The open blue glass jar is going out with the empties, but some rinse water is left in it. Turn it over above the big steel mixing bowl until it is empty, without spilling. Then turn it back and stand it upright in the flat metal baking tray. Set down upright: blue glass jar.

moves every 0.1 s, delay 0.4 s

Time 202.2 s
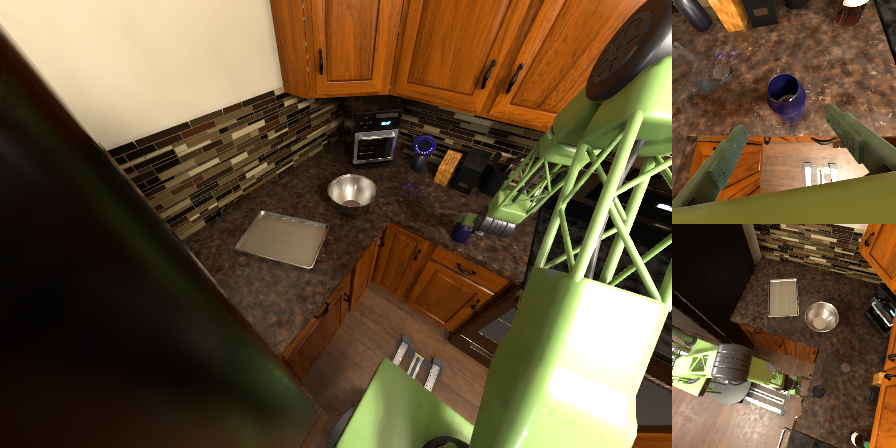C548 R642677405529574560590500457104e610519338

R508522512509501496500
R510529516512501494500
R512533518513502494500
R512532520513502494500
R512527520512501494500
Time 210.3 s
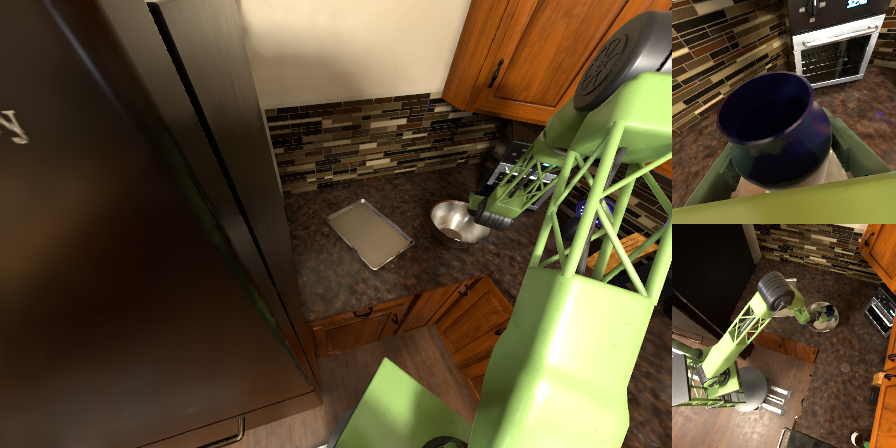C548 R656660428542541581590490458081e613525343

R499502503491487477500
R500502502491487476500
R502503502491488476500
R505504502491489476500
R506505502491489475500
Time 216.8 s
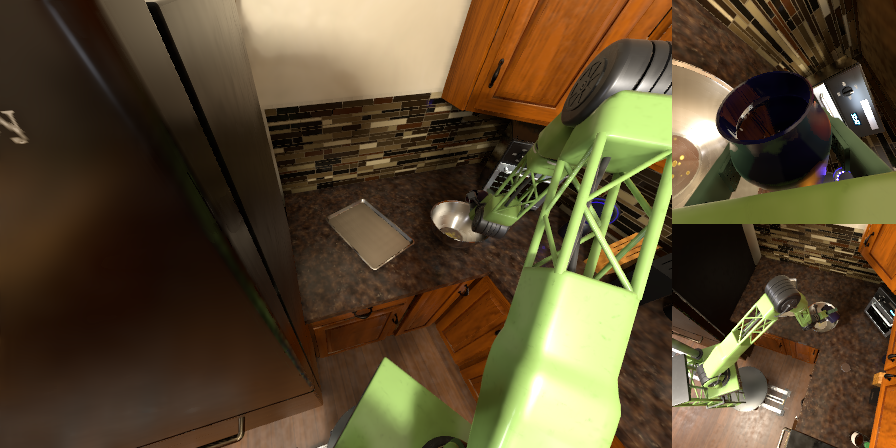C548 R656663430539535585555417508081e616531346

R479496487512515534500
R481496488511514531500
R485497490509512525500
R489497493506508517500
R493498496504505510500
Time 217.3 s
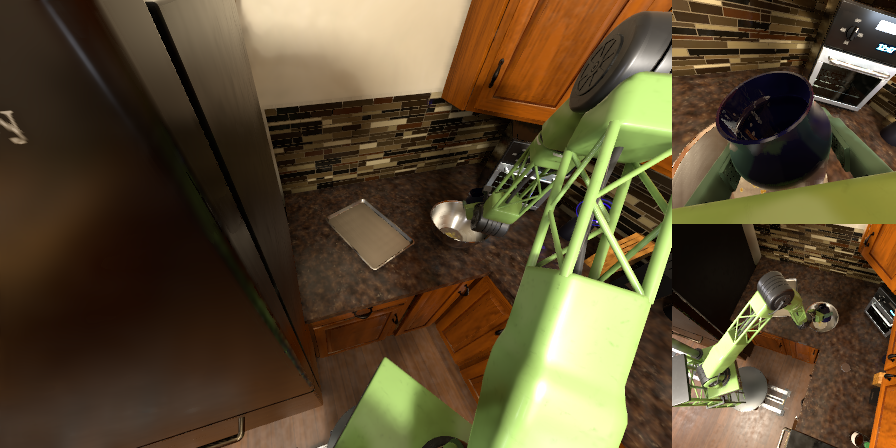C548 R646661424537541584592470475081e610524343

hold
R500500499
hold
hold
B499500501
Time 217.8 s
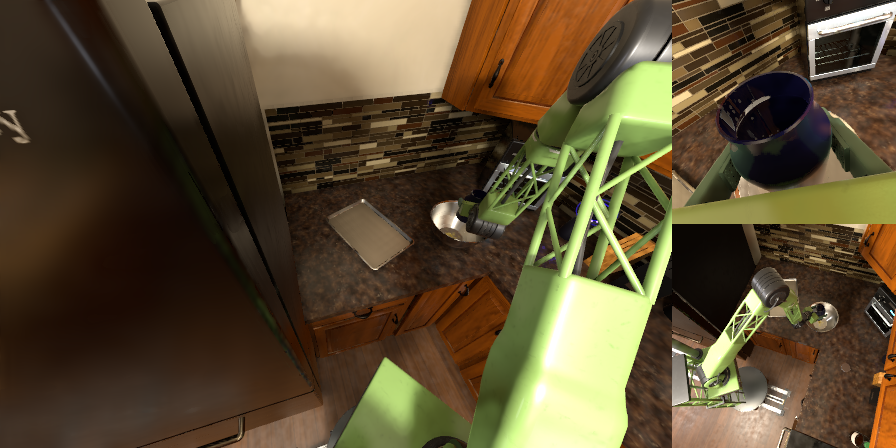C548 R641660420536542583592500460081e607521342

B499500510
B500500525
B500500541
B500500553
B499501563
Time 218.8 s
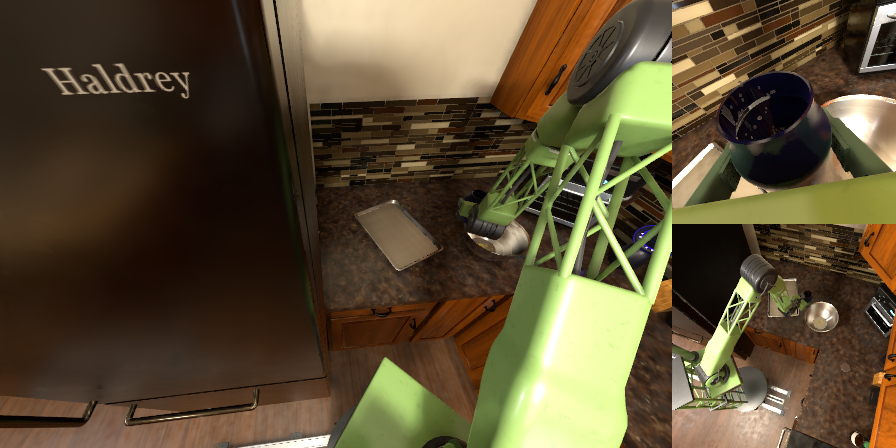C548 R641660420536542583592499460081e607521342

B499501549
B499500535
B500500520
hold
hold
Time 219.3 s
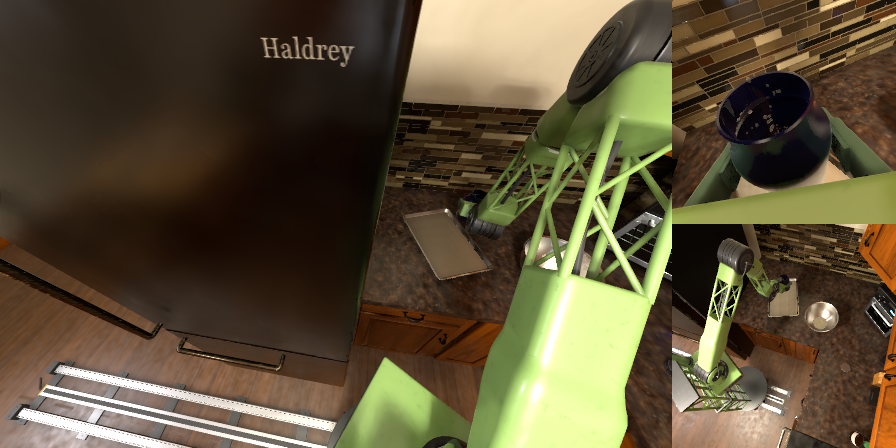C548 R641660420537542583592499460081e607521342

hold
hold
hold
R501504499
R503510498
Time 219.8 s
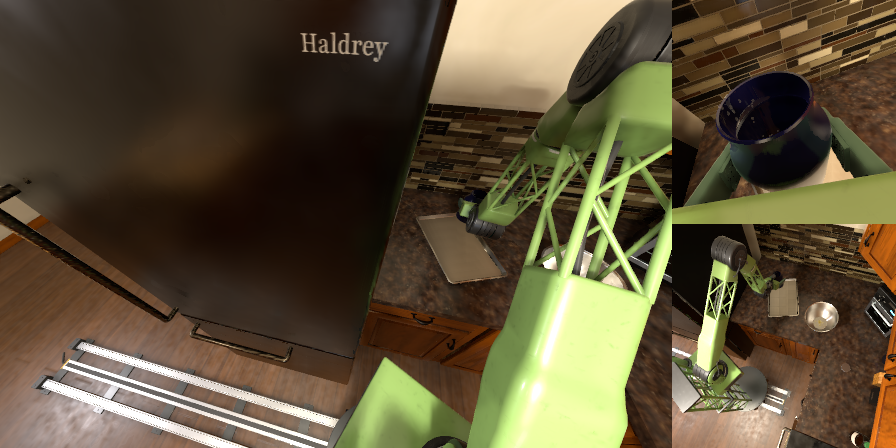C548 R641660420536542583592499460081e607521342

R506521497500501500500
R508531495
R510542493500502500500
R511547493
R509548494500501500500
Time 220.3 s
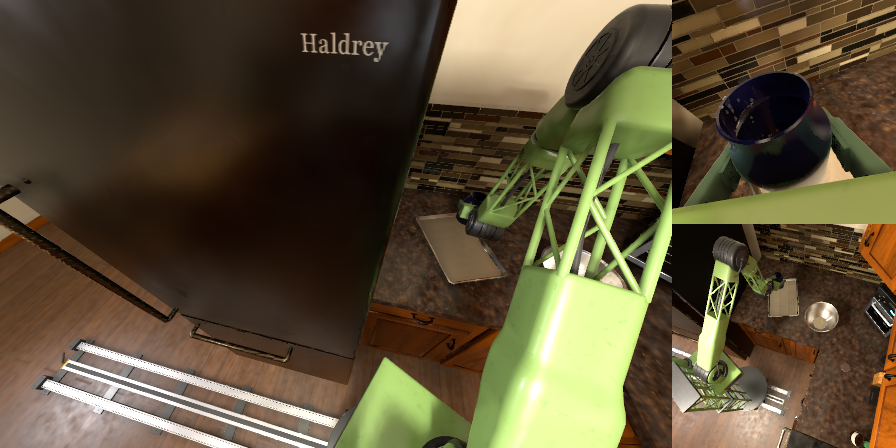C548 R643665420537542583592499460081e609525345

R507547496500501501500
R503543498
R500536499
R499525499
R500515499
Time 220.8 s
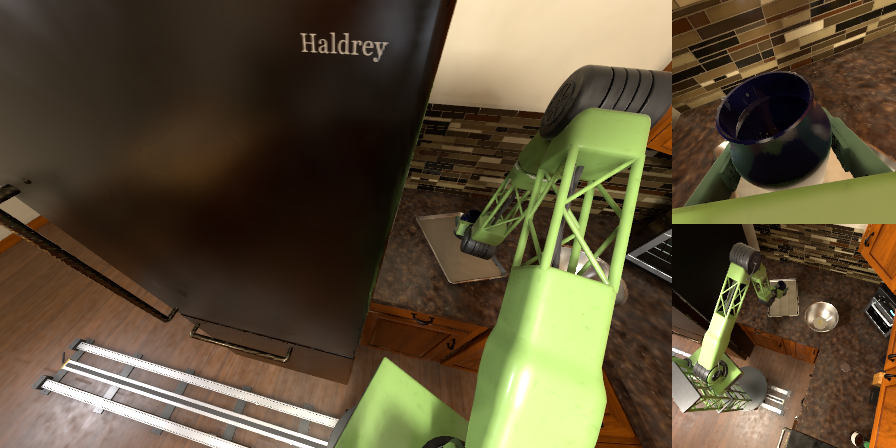C548 R648689417538542582591500458081e619547357

R500507499
hold
hold
hold
hold
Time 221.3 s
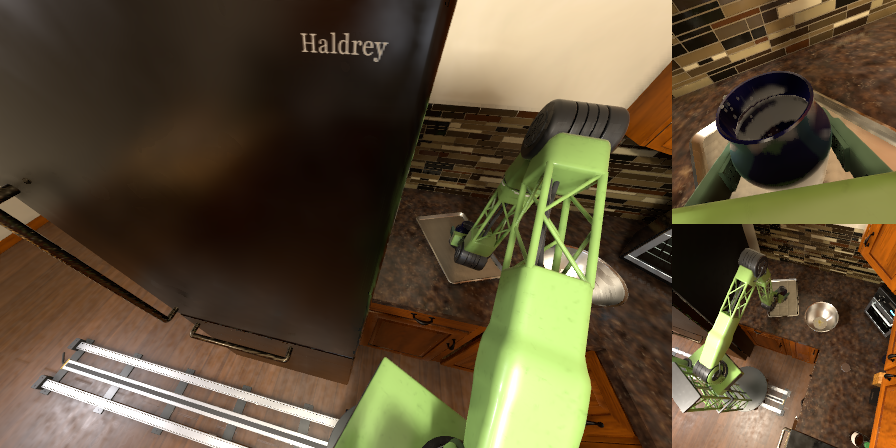C548 R648702416538543582590500457081e623559363

hold
R500502500
R500504500
R500505500
R500505500
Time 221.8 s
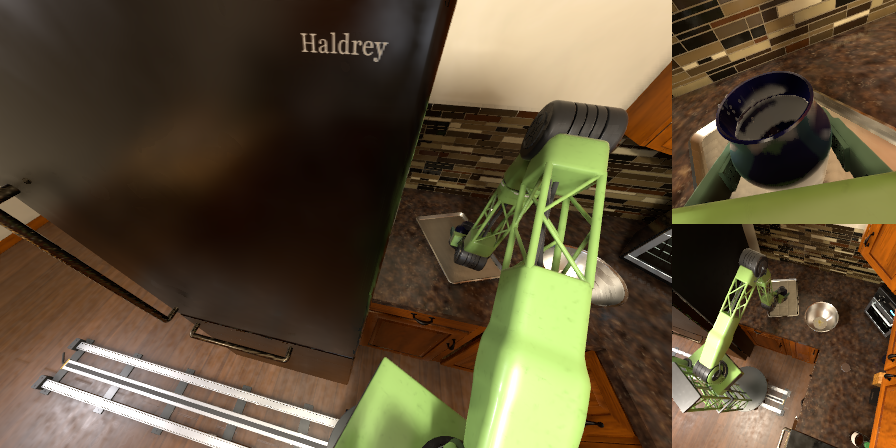C548 R648702416538543582590500457081e623559363

R499506500
R500500500500500500500
hold
hold
hold
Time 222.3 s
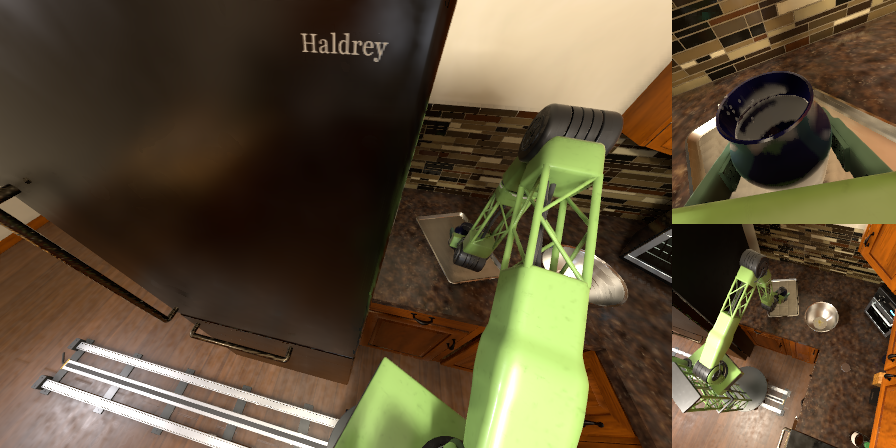C548 R648703417539542582590500457081e623561364

hold
hold
R500500500500500500523
hold
hold
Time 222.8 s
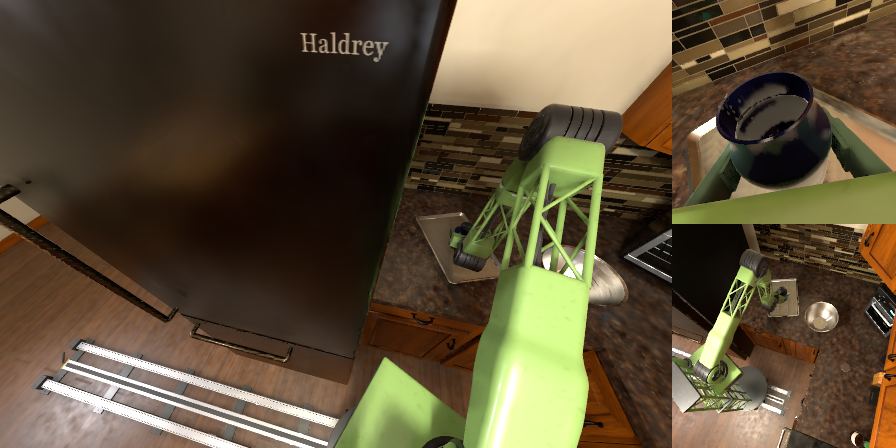C548 R648703416539542582590500457081e623561364

hold
hold
R499498497
R497495493
R493488486
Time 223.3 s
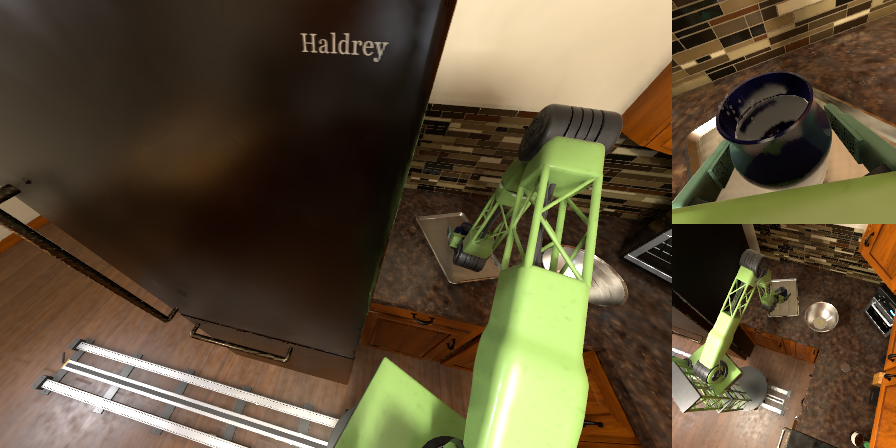C548 R648703417539542582590500457104e623561364

R490480479
R487472473499500501500
R486468469497500502500
R486464470494500503500
R487463472491500504500
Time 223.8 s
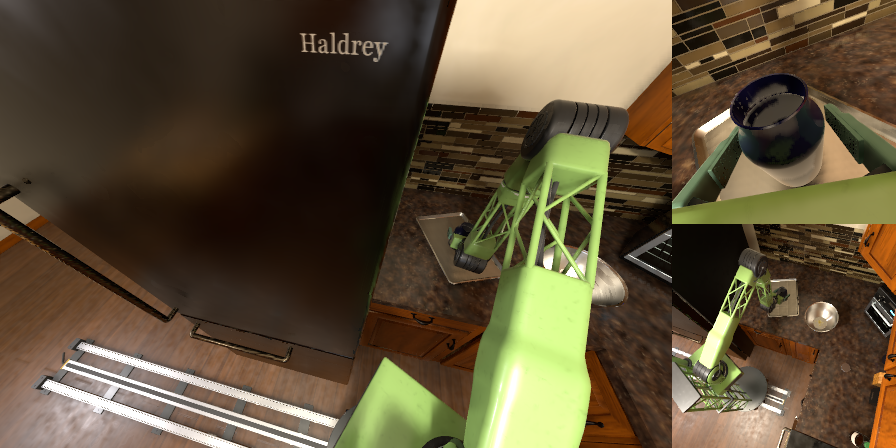C548 R645698411539542582590500457104e622556361

R488464475490500504500
R490469478491500504500
R493476484493500503500
R496484490495500502500
R497492496497500502500
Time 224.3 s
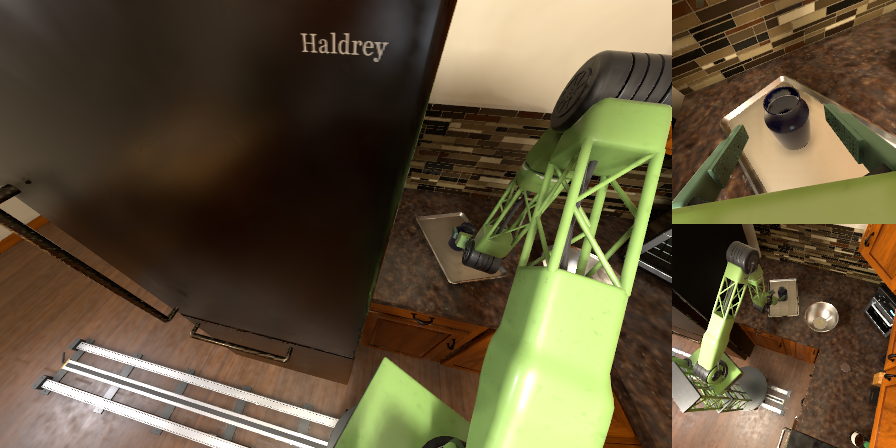C548 R638680396536553577590500457104e615531347

R499498499498500501500
R500500500
hold
hold
hold
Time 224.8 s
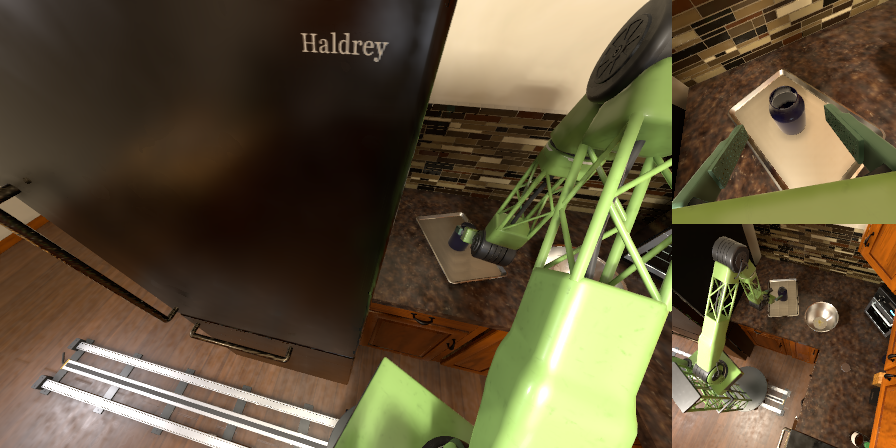C548 R636673391534560572590500457104e611519338

hold
R500500501
hold
R500500501
hold
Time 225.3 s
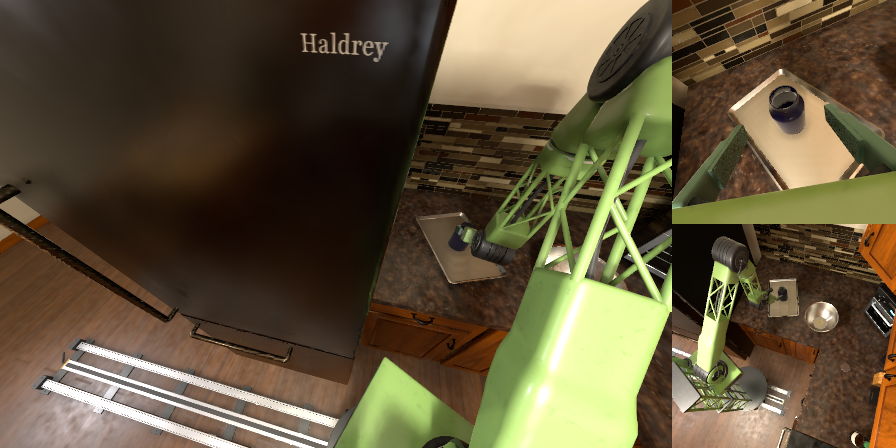C548 R636673391534561572590500457104e611519338

hold
hold
hold
hold
hold
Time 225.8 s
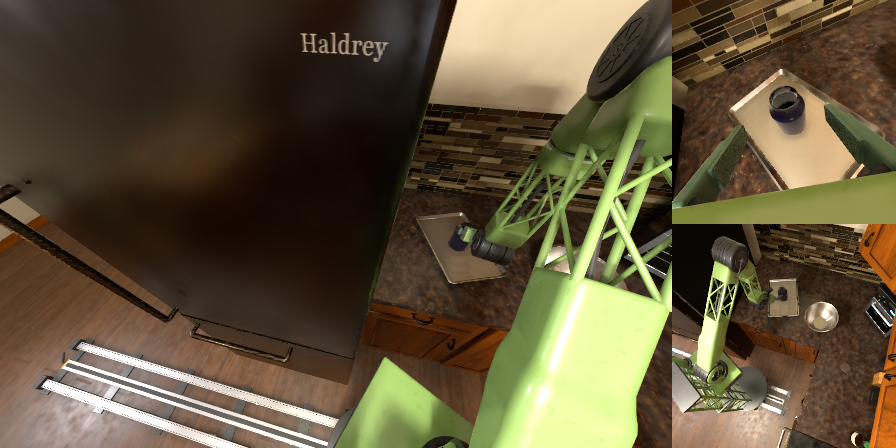C548 R636673391534561572590500457104e610519338

hold
hold
hold
hold
hold
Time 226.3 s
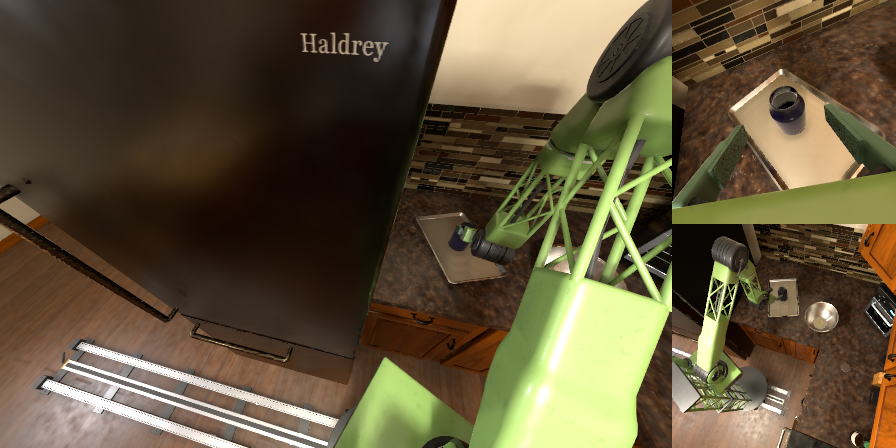C548 R636673391534561572590500457104e610519338

hold
hold
hold
hold
hold
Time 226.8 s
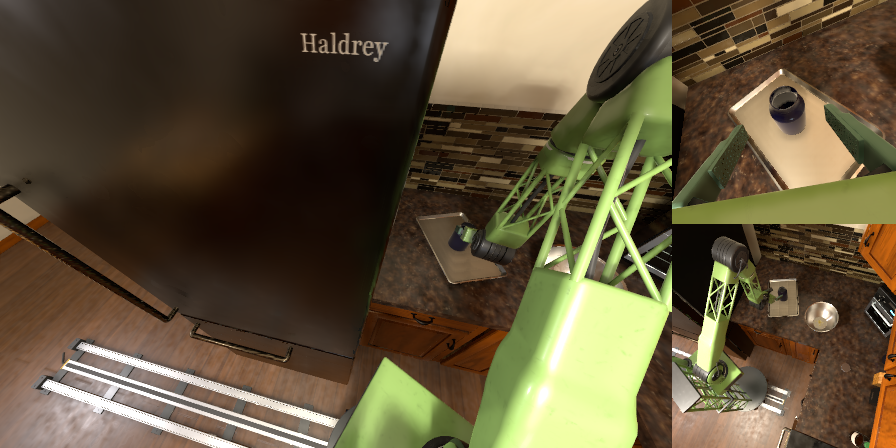C548 R636673391534561572590500457104e610519338

hold
hold
hold
hold
hold
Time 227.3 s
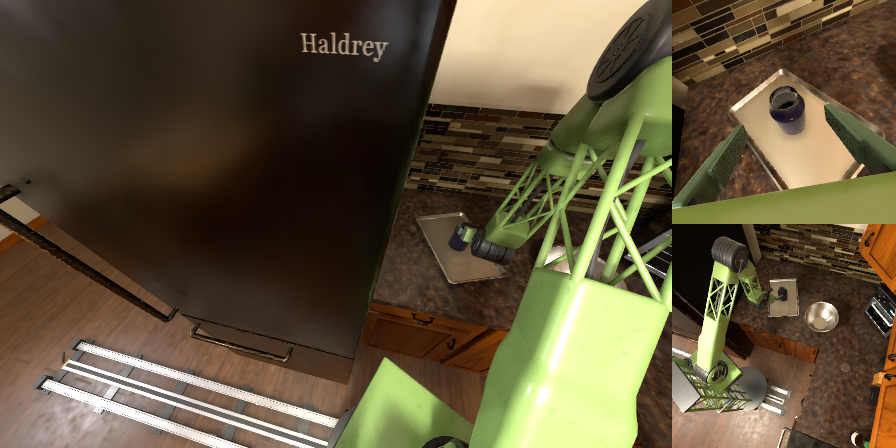C548 R636673391534561572590500457104e610519338

done
